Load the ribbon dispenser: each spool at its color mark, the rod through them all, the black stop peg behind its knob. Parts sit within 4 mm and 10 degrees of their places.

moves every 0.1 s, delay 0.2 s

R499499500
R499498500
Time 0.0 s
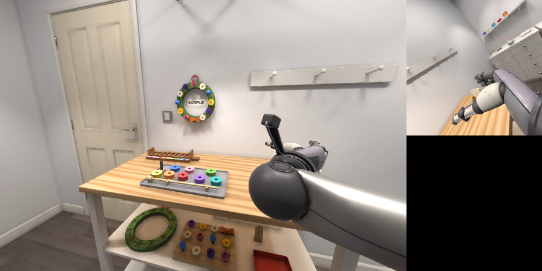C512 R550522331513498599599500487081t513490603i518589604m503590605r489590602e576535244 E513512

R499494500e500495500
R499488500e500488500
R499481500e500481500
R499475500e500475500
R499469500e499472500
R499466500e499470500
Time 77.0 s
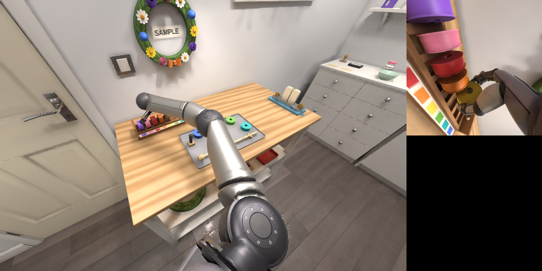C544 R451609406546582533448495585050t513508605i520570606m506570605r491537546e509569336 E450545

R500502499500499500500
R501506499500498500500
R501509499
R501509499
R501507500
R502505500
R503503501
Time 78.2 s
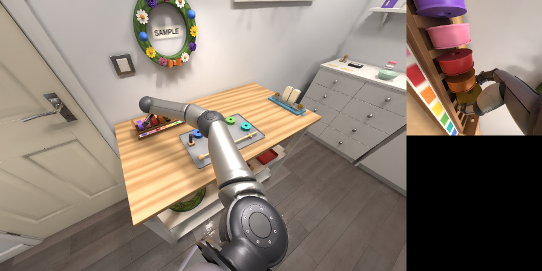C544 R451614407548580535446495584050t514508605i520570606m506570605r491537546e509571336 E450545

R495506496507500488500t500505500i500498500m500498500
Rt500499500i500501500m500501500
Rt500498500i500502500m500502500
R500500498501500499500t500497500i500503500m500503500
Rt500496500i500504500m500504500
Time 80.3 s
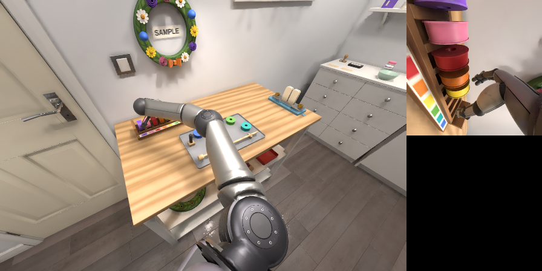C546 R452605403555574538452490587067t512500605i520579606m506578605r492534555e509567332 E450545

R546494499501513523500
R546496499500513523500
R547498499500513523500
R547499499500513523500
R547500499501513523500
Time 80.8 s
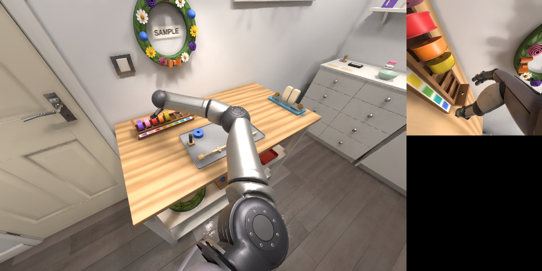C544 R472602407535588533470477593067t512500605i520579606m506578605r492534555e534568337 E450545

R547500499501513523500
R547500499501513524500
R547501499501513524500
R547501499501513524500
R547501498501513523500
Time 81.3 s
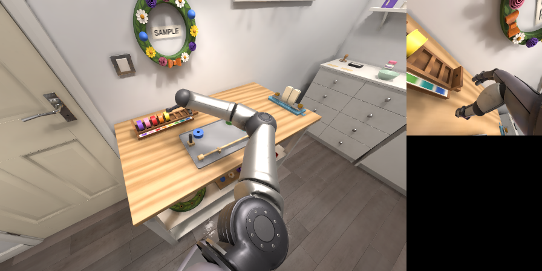C544 R489603407511595529495471596067t512500605i520579606m506578605r492534555e554572332 E450545

R547501498501512523500
R547501498501512523500
R547501499501512523500
R547502499501513523500e533509472
R546502499500513523500
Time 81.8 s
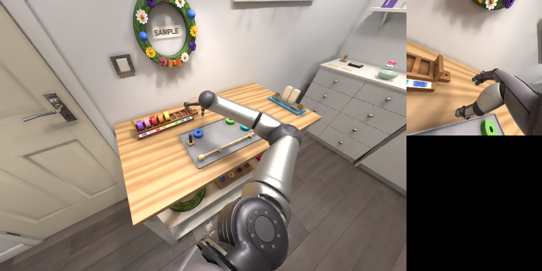C544 R508603407483594530523474594067t512500605i520579606m506578605r492534555e569576323 E450545

R546502498500513523500
R546502498501513523500
R546504498501513524500
R546507498501513524500
R545511499501512523500
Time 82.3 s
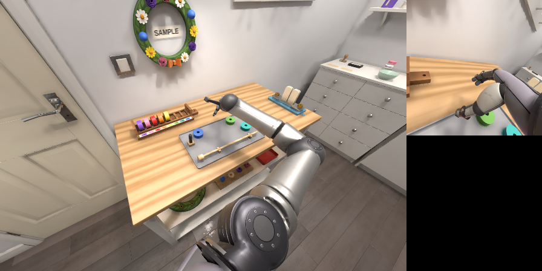C544 R526604407461585536545484588067t512500605i520579606m506578605r492534555e580580312 E450545

R542520499501512521500
R537528499501510519500
R525530499501507513500
R514526499
R505517499500502503500
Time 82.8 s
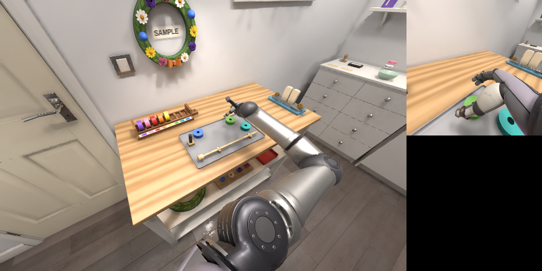C544 R540610408445572543559497580067t512500605i520579606m506578605r492534555e586585303 E450545

R501509499
hold
hold
hold
hold
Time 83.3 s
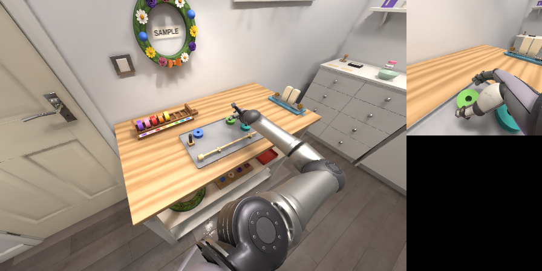C544 R542616407443570544562500579067t512500605i520579606m506578605r492534555e586586301 E450545

hold
R498499500
hold
R498500500
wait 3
R499503500
R499507500
R499513500
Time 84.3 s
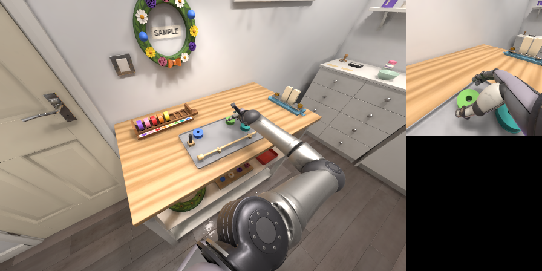C544 R542616408443570544561500579067t512500605i520579606m506578605r492534555e586586302 E450545

R499517500
R499517499
R499515499
R499510499
hold
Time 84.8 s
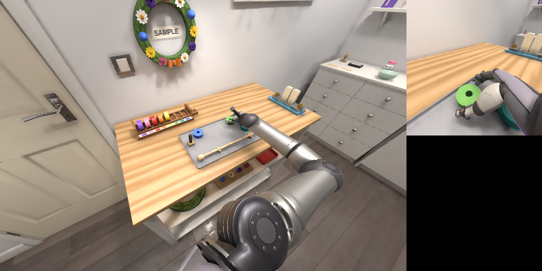C544 R542623408443570544562500579067t512500605i520579606m506578605r492534555e586587302 E450545

hold
Rt500503500i500497500m500496500
Rt500511500i500489500m500488500
hold
Rt500510500i500490500m499495500
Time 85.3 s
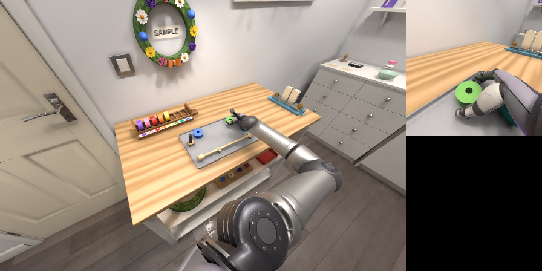C544 R542624408443570544562500579054t513505605i520572606m506572606r492534555e586588302 E450545

Rt500499500i500501500
Rt501506500i500499500m499496499r500500499
Rt501514499i499496499m500493498r500500497
Rt501518498i499493499m500491498
R499498500
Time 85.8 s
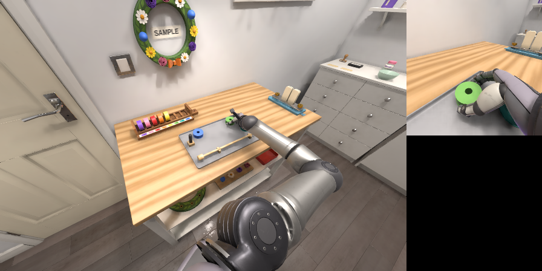C544 R542624408443570544561500579051t513507605i520571606m505570605r492534554e586588302 E450545

R499493500t501518498i500491500m499490499r500500498
R498485500r500500498
R492471500500498497500t500517498r500500498
R485460500500495493500m500490498r500500498
R473458501499491488500
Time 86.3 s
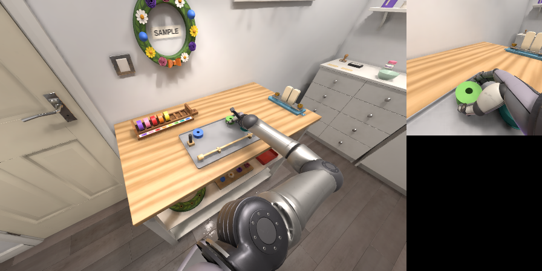C544 R541619408444570544561499579050t513507605i520570606m505570606r492534550e586587302 E450545

R464462502499488483500t500518498r500500498
R457472503499486480500
R454479503499485479500
R453485503499485478500i499492499r499501499
R453489503499485478500
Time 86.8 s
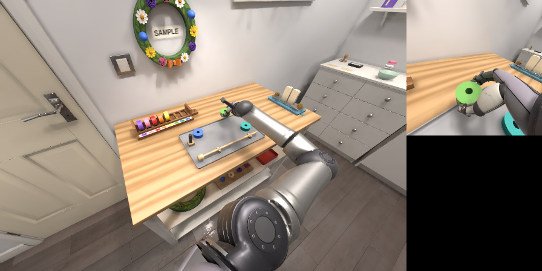C544 R529607408453581536548489587050t512507605i520570606m505569605r492534548e581582310 E450545

R453491503499485478500
R453492503499484478500
R453493503498484478500t501518498r500501499
R453493502498485479500
R453493502499485479500
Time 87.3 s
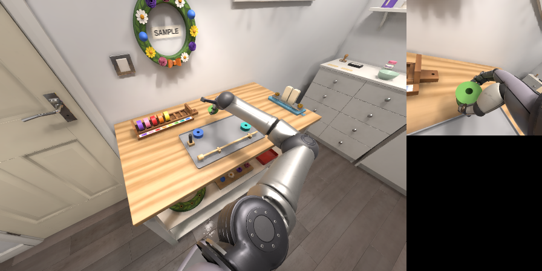C544 R512604409473592527524480595050t512507605i520570605m505569605r491535547e572577321 E450545

R453493502499485479500
R453493502499485478500
R453493502499485478500
R452493502499485478500
R453493501499484478500
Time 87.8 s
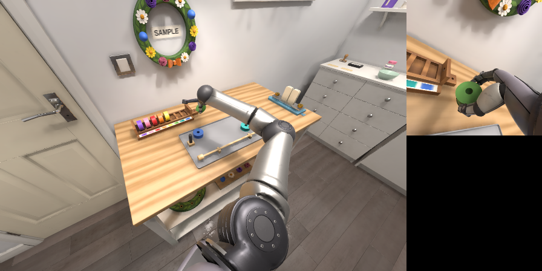C544 R493602410498598522495478597050t512507605i520570605m505569605r491536547e557572331 E450545

R453493501499484478500
R453493501499484478500
R453494501499485479500e448492512
R453496501499485479500
R453499501499485479500
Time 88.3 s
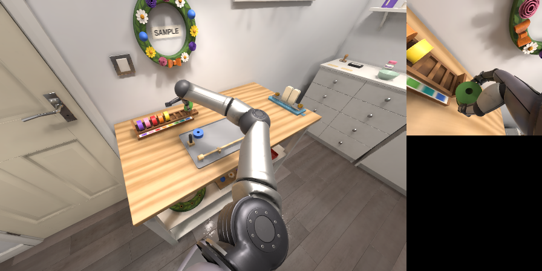C544 R478600411520595522472484595050t512507605i520570605m505569605r491536547e539567337 E450545

R454503501499485479500
R456512500499486480500
R462521500500487482500
R473524499500491487500
R485523499
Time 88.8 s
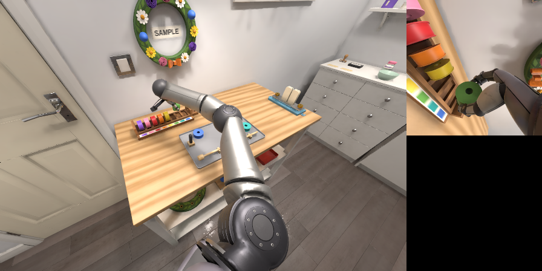C544 R461603411540588527451496587050t512507605i520570605m505569605r491536547e518566337 E450545

R494515499
R499508499
hold
hold
hold
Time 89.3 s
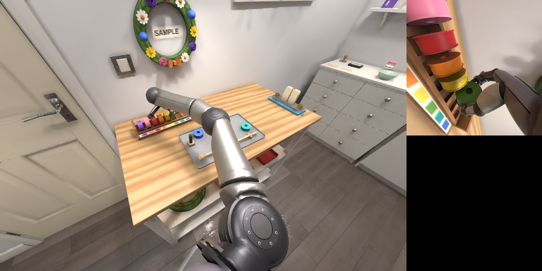C544 R458609412545585529447499585050t512507605i520570605m505569605r491536547e513568337 E450545

hold
hold
hold
R501498498
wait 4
R500503499501499499500
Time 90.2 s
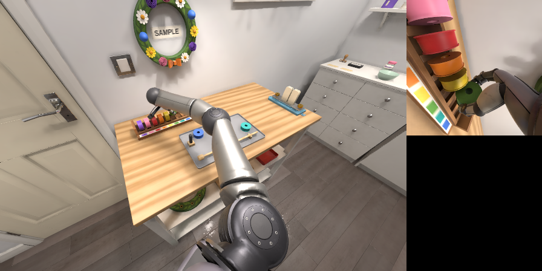C544 R458609411545585529447499585050t512507605i520570605m505569605r491536547e514568337 E450545

R500507499502499498500
R500509499
R500509499501499498500
R500506500
R502505500
R503503501
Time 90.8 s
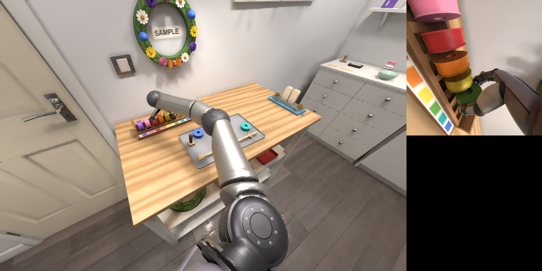C544 R458612412546583531446499584050t512507605i520570605m505569605r491536547e513569337 E450545

R503502500
R500503499503500496500
R498505497505500492500
R495508496508500487500e484508498
R493509495510500485500t500514499i499494500m500492499
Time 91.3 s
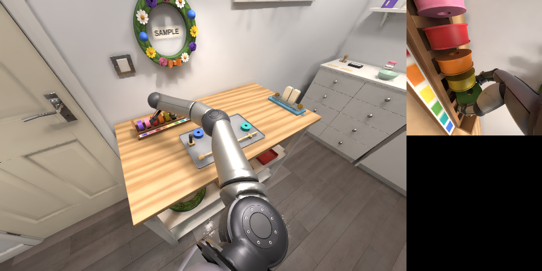C544 R459614412549581532446499584050t512507605i520570605m505569605r491536547e513570337 E450545

R494507496508500487500t500505500i500498500m500497500
Rt500499500i500501500m500501500
Rt500498500i500502500m500502500
Rt500497500i500503500m500503500
Rt500496500i500504500m500504500
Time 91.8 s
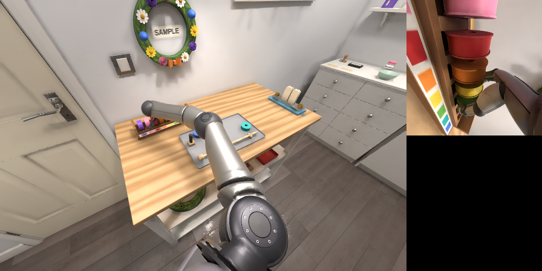C546 R454615408560570538447499585054t512505605i520572605m505571606r491536547e503571331 E450545

R500499498t500495500i500506500m500507500r500499504
Rt500497500m500505500
Rr500500505
Rr500499505
hold
